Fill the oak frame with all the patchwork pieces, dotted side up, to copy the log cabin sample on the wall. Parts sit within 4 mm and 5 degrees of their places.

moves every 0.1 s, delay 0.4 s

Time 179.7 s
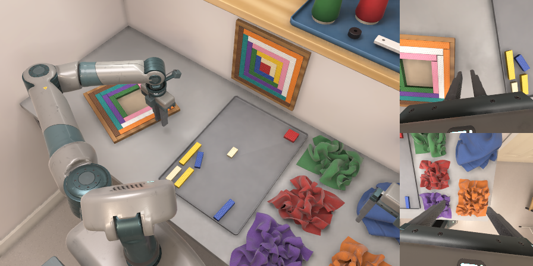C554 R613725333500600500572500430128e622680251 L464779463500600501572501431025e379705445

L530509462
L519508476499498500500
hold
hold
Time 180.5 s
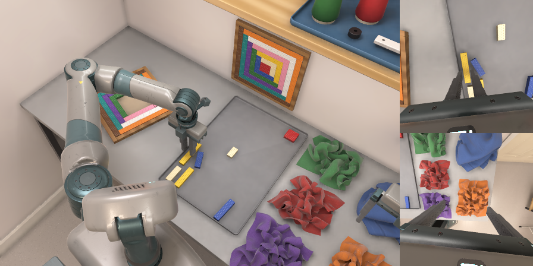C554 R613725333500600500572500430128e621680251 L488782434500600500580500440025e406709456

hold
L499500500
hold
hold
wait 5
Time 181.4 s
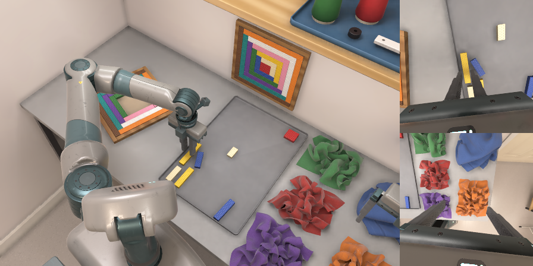C554 R613725333500600500572500430128e621680251 L488782434500600500580500440025e406709456

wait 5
L499509499
L499517499
L499521499
L500516500
L500509499
hold
hold
hold
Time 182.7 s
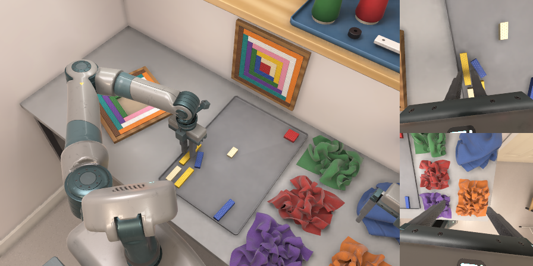C554 R613725333500600500572500430128e621680251 L488787434500600500580500440025e406711456

L499499500500500499474
hold
hold
hold
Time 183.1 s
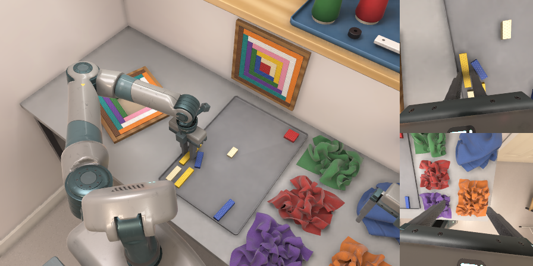C554 R613725333500600500572500430128e621680251 L488789434500600500580500440025e406712456

L500497499
L500488499
L499477500501501500500
L495473505501506500500
L490476513501512500500
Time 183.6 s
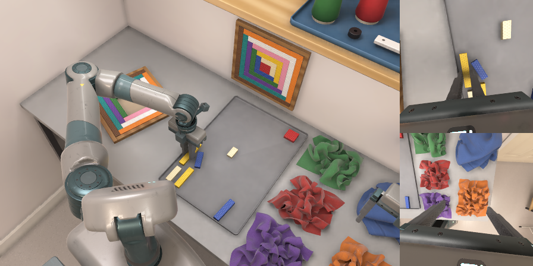C554 R613725333500600500572500430128e621680251 L488789434501600500580499440020e405712455

L482483525501522500500
L475488537501530499500
L469492545501535499500
L466494550502537498500e461490485
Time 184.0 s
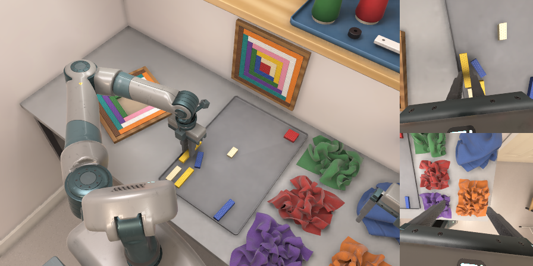C554 R613725333500600500572500430128e621680251 L487784435501600500579500438020e405710455

L465496551502538498500
L465498551502538498500
L465499551501538498500
L465499551501538498500
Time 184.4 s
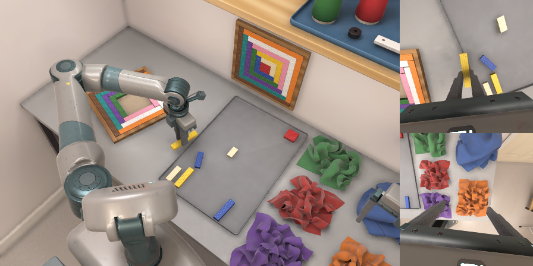C554 R613725333500600500572500430128e621680251 L480779445502600501557499418020e394707452

L465499551501538498500
L465499551501538498500
L465499550501538497500
L465499550501538498500
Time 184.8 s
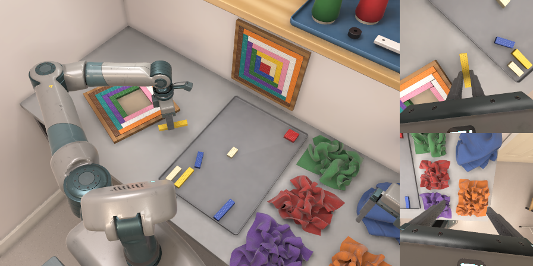C554 R613725333500600500572500430128e622680251 L470778460504600500521499402020e382705447

L465499550500539498500
L465499550500538498500
L467502547500537498500e511499507
L470507542500533499500
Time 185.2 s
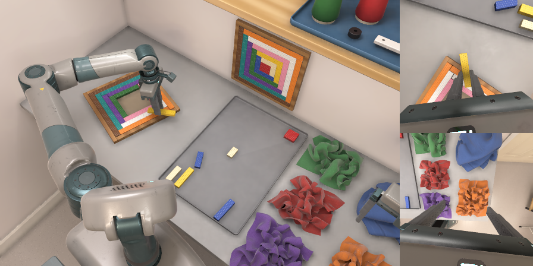C554 R613725333500600500572500430128e622680251 L458778478507600498477499403020e376704444

L477510532501526500500
L484511522501518500500
L491508511
hold
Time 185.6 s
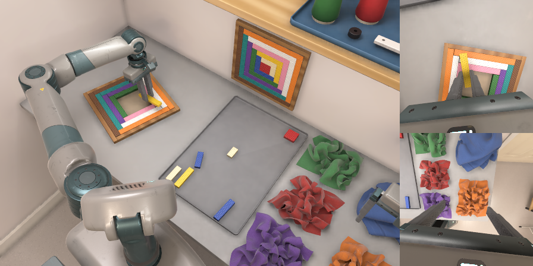C554 R613725333500600500572500430128e622680251 L445779497508599492434500425020e377705444

hold
L500499499
hold
hold
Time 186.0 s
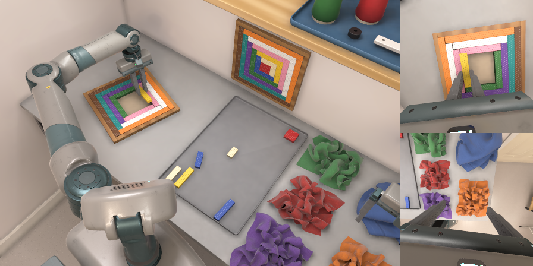C554 R613725333500600500572500430128e622680251 L439782507506599491417500444020e381705446

hold
hold
L500498498
hold
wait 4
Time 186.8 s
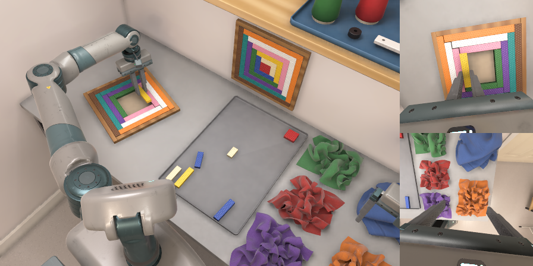C554 R613725333500600500572500430128e622680251 L438783507506599491417500445020e381705446

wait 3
L500506499
L500512500500501500500
L499512501
L499506502
L499501502501500501500
L499500500503500502500
L500501499506500504500
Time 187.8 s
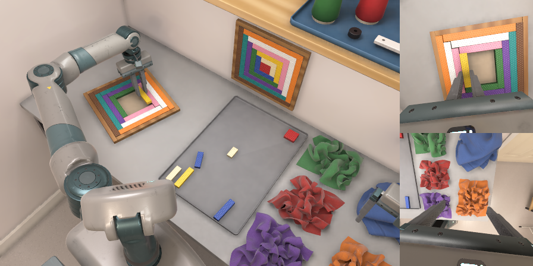C554 R613725333500600500572500430128e622680251 L438785507506599491417500445020e381706447

L501502498509500505500
L502502499507500504500
L503501500
hold
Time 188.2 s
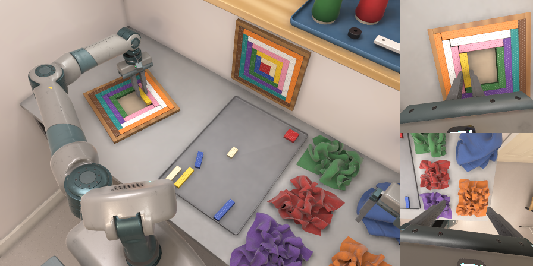C554 R613725333500600500572500430128e622680251 L438787508505600492416500445020e382706447

hold
hold
L501498499501500500510
L500498499501500500509
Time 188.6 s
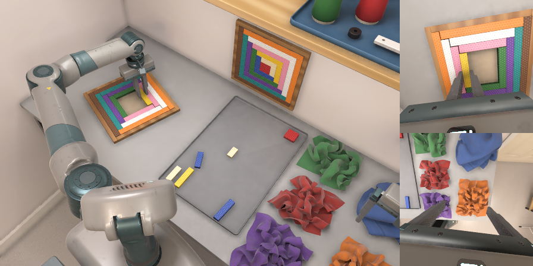C554 R613725333500600500572500430128e622680251 L439788508501600500416500445020e381706446

hold
L499499499
L500494499
L500484499
L502478495500497500500
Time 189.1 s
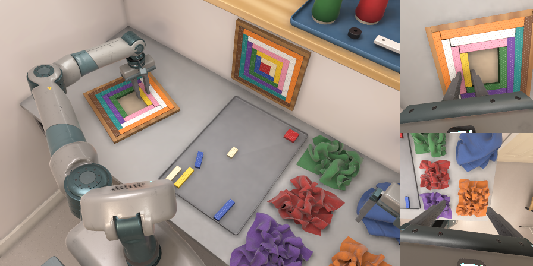C554 R613725333500600500572500430128e622680251 L439788508500600500416500445031e381706446

L505478487500492500500
L511483473500483500500
L519488457500474500500
L526491444499466500500
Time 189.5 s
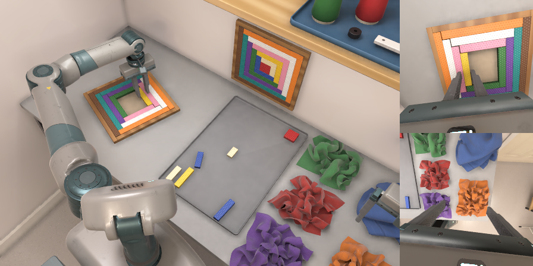C554 R613725333500600500572500430128e622680251 L439785508500600500416501445029e381706446

L530494435499463500500
L531496431499462500500
L531498430499462500500e500497501
L531499430499462500500
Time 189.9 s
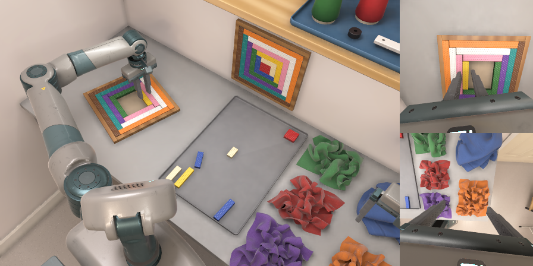C554 R613725333500600500572500430128e622680251 L442780501500600501426501432029e378705445

L532499430499462499500
L532499429499462499500
L532499429498462499500
L532500429498462500500
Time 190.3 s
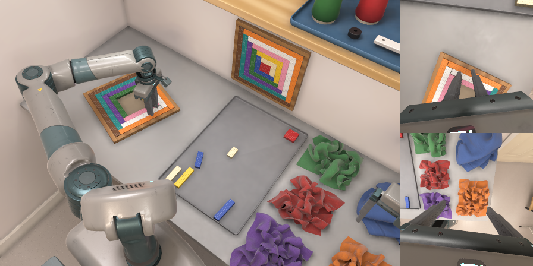C554 R613725333500600500572500430128e622680251 L454779476500600501467501406029e375704443

L532500429498462500500
L532500429499462500500e543506520
L532499429499462500500e551506521
L531501432499463500500e556507521
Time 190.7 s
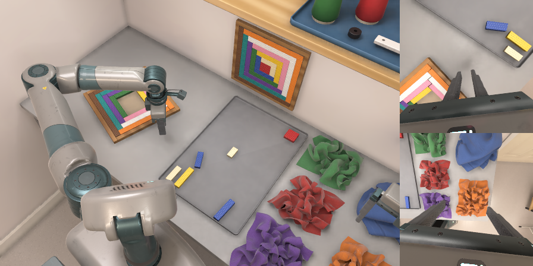C554 R613725333500600500572500430128e622680251 L465779453500600501511501401029e379704445

L529504436499464500500
L524508446499470499500
L518509460499478499500
L511508474499487499500
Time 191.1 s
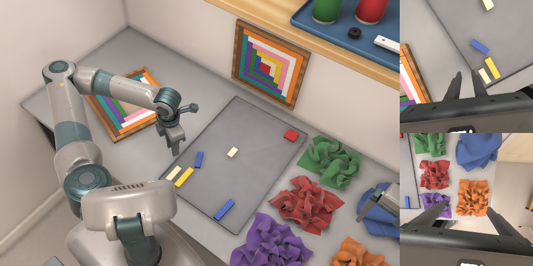C554 R613725333500600500572500430128e622680251 L475779430500600501553501415029e391707451

hold
L501502494499498500500
hold
hold
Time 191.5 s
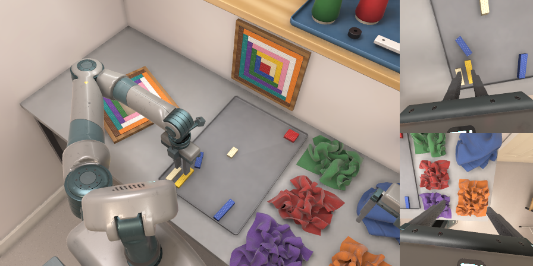C554 R613725333500600500572500430128e622680251 L483781414500600501576501435029e410711457

hold
hold
hold
L499500500
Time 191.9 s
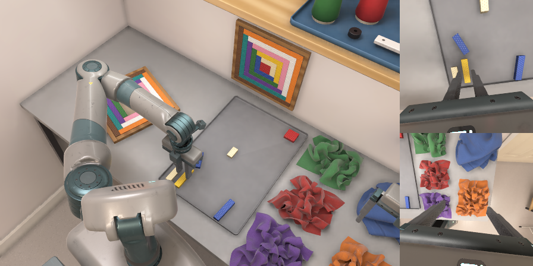C554 R613725333500600500572500430128e622680251 L484782411500600500580500440029e413712457

L499500501
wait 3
L499508499
L499516499
L499520499
L499516500
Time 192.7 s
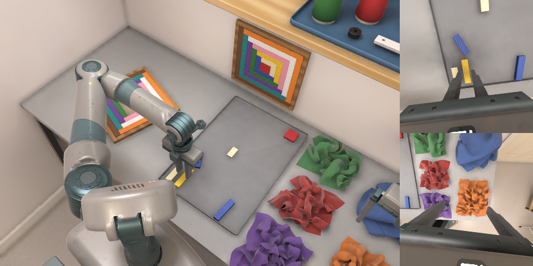C554 R613725333500600500572500430128e622680251 L484782411500600500580500440029e413712457

L499509499
hold
hold
hold
